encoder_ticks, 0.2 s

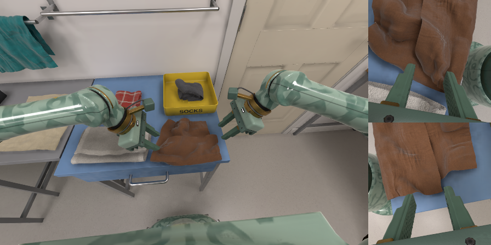R joints 65 60 -65 124 110 -83 -9, 413 -165 871, 1 47 -88, 100 0 1, 40. L joints 82 46 -86 127 98 -73 10, 394 69 871, 1 -47 -88, -100 -1 -1, 40. Torso joints 258. Base. Head -5 55. Camera 172 -6 1282, 57 -5 -82, -9 -100 0
2792,2729,1312,3461,3303,1108,1951,40,2982,2573,1072,3493,3167,1212,2165,40,258,0,0,2048,1991,2675

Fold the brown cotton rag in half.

2829,2721,1312,3454,3339,1071,1974,40,3013,2572,1082,3479,3217,1192,2158,40,258,0,0,2048,1991,2675
